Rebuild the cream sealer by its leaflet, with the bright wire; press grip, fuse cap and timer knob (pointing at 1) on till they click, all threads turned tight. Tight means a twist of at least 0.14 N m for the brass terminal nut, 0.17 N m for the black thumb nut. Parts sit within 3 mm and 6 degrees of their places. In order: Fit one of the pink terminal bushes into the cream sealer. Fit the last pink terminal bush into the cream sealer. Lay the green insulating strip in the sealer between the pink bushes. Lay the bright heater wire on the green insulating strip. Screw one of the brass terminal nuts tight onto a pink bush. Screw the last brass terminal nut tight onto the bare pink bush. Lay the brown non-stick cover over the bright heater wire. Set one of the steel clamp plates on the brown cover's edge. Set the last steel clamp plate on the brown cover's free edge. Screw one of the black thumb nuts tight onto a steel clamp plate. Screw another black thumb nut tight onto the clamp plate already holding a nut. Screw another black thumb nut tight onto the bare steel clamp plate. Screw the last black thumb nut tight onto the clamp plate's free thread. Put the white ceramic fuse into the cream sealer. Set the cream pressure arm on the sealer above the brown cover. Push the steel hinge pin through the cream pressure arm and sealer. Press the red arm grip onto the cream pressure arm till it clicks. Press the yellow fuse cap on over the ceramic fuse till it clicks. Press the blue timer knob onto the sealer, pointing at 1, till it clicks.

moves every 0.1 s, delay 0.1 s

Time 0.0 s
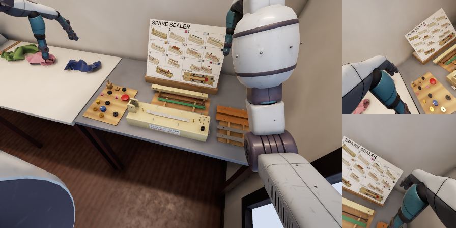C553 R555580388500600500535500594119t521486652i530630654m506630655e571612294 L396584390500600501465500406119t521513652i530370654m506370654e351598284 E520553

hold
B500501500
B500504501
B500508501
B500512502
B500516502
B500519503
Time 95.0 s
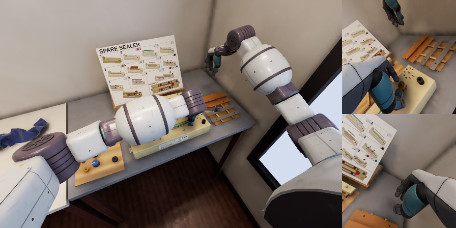C549 R559630437500600500469500595021t521537654i533579654m509579655e617612316 L526655372501600500506500400012t524465633i526420635m509445593e423605295 E476548

L505499498500469501500e530493512
hold
L498501499500497501500
hold
hold
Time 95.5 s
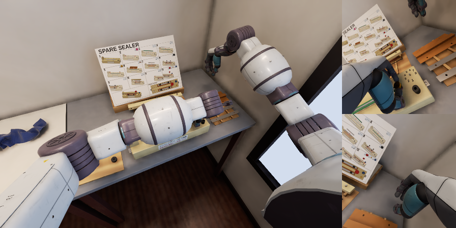C549 R558630437500600500469500595021t521537654i533579654m509579655e616612316 L527656371500600501543500410012t524464633i526420635m509445593e433605297 E476548

L501500500t500501500i500504500
Li501505500
Li501505500
Li501505500
Lt501497499i500503498
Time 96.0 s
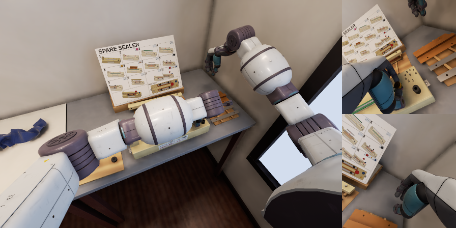C549 R558630437499600500469500595021t521537654i533579654m509579655e615612316 L527656371500600501543501410010t524465633i527424636m509445593e433605297 E476548

Lt502489496i502509495m500501497
Lt502480491i503517489m500501496
Lt503475488i505523486
Lm500500496
Lt504475488i505524486m500500496
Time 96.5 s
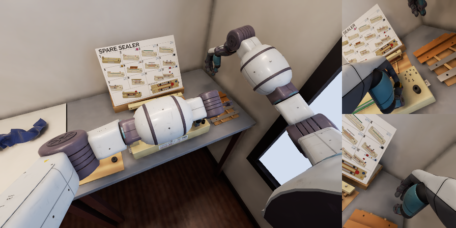C549 R558630437500600500469500595021t521537654i533579654m509579655e616612316 L527656371500600501543501410005t524461632i527426634m509446589e433605297 E476548

Lm500500496
Lm500500496
L500499500500503500500m500500496
L500499500500508500500
L500499500500512499500m500500497
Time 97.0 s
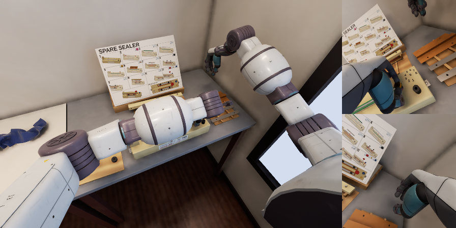C549 R558630437500600500469500595021t521537654i533579654m509579655e616612316 L527656371500600501542501409005t524461632i527427635m509446583e433605297 E476548

L500500500500514499500
L500499500500514500500m500499498e484492500
L500499500499514500500
L500499501499514499500
L500500501500515499500
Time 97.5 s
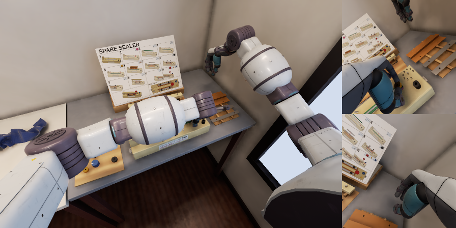C549 R558630437500600500469500595021t521537654i533579654m509579655e616612316 L527656371500600501521501402005t524461632i527426635m509445580e426602297 E476548

L500500500500515499500
L500499500500514500500
L500500500499514500500e487491500
L500500500500514499500
L500499500500514499500
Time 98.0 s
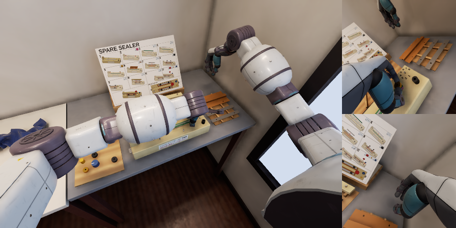C549 R558630437500600500469500595021t521537654i533579654m509579655e616612316 L527656371500600500496500400005t524461632i527427635m509445579e420599296 E476548

L500499501500514499500
L500499500499512500500
L500499500500509500500
L500500500500506499500
L500499500500505499500
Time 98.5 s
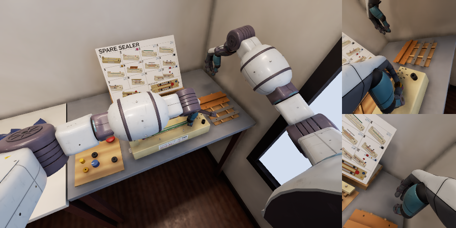C549 R558630437500600500469500595021t521537654i533579654m509579655e616612316 L527656371500600500475500403005t524461633i527426635m509445579e415596296 E476548

L500499500499504500500
L500500500499505500500e497494502
L500500500500507500500
L500499500500510500500
L500499500500513500500
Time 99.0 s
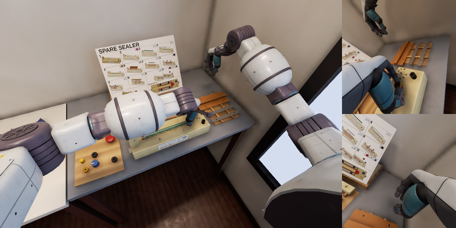C549 R558630437500600500469500595021t521537654i533579654m509579655e616612316 L527656372500600500466501406005t524461633i527426635m509445579e413595296 E476548

L500499500500514499500
L500499500500511499500
L500499500499506500500
hold
hold
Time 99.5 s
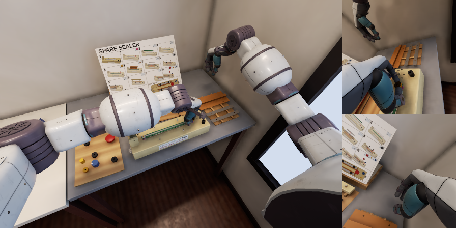C549 R558630437500600500469500595021t521537654i533579654m509579655e616612316 L527656372501600500450501413005t525461633i527426635m509445579e411592296 E476548

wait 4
L500499499
hold
hold
Lt501487494i502513494
Lt500499500i500501500
Lt500501500i501500500
Li500500499
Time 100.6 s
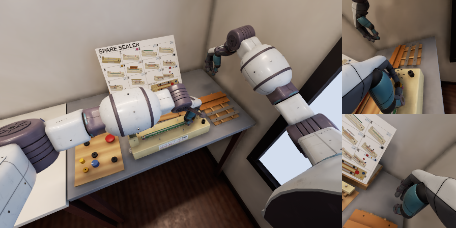C549 R558630437500600500469500595021t521537654i533579654m509579655e616612316 L527656372500600500450500414007t525462633i527425636m509445579e411592297 E476548

Lt500501499i500500499
hold
Lt500504499i500498499
Lt500504500i500497499
Lt500502500
Lt500499500m500500501
L500500500500498500500t500498501i500498501m500501507
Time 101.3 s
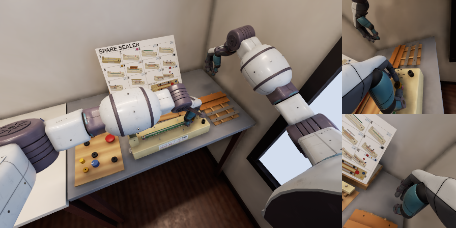C549 R558630437500600500469500595021t521537654i533579654m509579655e616612316 L527656371500600500449500414014t525467632i526421634m509445579e411592297 E476548

L500500500500495500500t500498501m500502509e502500500
L501500500500492500500m500501509e504502500
L501499500501490500500m500499506
L501500499501490500500m500499504
L500500499501490500500
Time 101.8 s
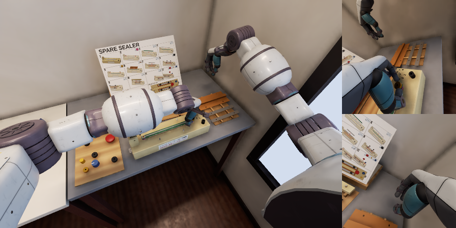C549 R558630437500600500469500595021t521537654i533579654m509579655e616612316 L527656372501600500458500409012t524465633i526419635m509446590e412593297 E476548

L500499500500490500500
L500500500500490501500m500500501
L500500500500490501500
L500500499500490501500
L500500499500490500500e506503502
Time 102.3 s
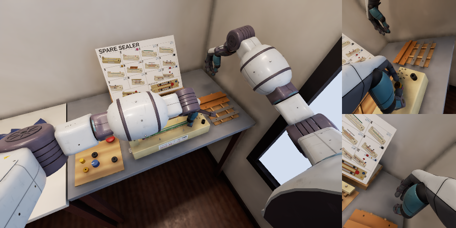C549 R558630437500600500469500595021t521537654i533579654m509579655e616612316 L527656371501600500476501403012t524465633i526419635m509446593e415596296 E476548

L500500500500490500500
L500500500500490500500
L500499500500490501500
L500500499500490501500
L500500500501490501500
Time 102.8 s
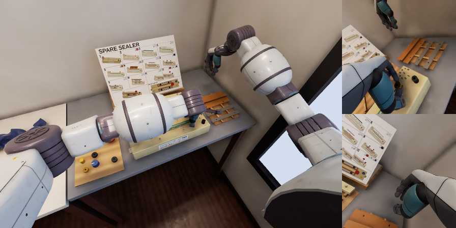C549 R558630437500600500469500595021t521537654i533579654m509579655e616612316 L527655371501600500494500400012t524465633i526419635m509446593e418598296 E476548

L500501500500490500500
L500500500500491500500
L500501499500491500500
L501500499500490501500e510501502
L501500499500490501500
